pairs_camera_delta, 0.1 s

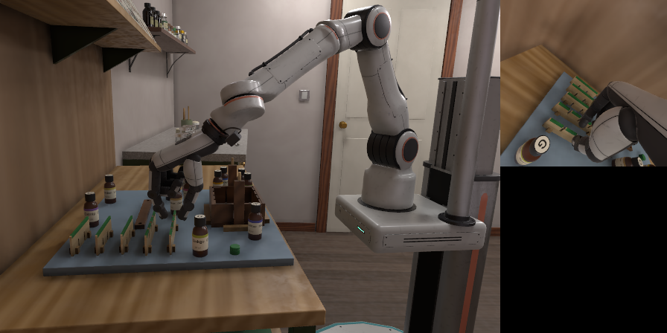R -174 102 817, -11 95 30, -99 -9 -8, 7, tips 22 46 176, 22 87 178, 9 62 106, -14 57 94, -30 56 84. Base. Camera 365, 2 -98 -21

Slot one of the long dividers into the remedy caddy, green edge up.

position x=+0 y=+3 z=+1 rotation rx=+0.1 ry=+0.0 rz=-0.1 grip=-1 thumb thumb_x=+0 thumb_y=+0 thumb_z=+0 index index_x=+0 index_y=+1 index_z=+0 middle middle_x=+0 middle_y=-1 middle_z=+0 ring ring_x=+0 ring_y=+0 ring_z=-1 little little_x=+0 little_y=+0 little_z=+0 | base forward=+0 left=+0 turn_left=+0.0
